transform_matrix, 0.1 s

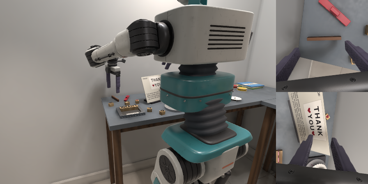R 462 -148 1050, 45 10 -89, 89 -15 44, 46. L 620 187 887, 9 0 -100, -97 -24 -9, 115. Base. Camera -398 473 1174, 86 -41 -29, -43 -90 -1
right matrix: 0.091 0.888 0.452 0.462 0.984 -0.150 0.097 -0.148 0.154 0.436 -0.887 1.050; gripper: 0.046
left matrix: 0.234 -0.968 0.089 0.620 -0.972 -0.235 0.001 0.187 0.020 -0.087 -0.996 0.887; gripper: 0.115
base: 0.000 0.000 0.000

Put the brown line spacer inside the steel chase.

right matrix: 0.100 0.877 0.469 0.467 0.988 -0.143 0.058 -0.183 0.118 0.458 -0.881 1.062
left matrix: 0.144 -0.989 0.016 0.621 -0.990 -0.144 0.006 0.185 -0.003 -0.017 -1.000 0.874
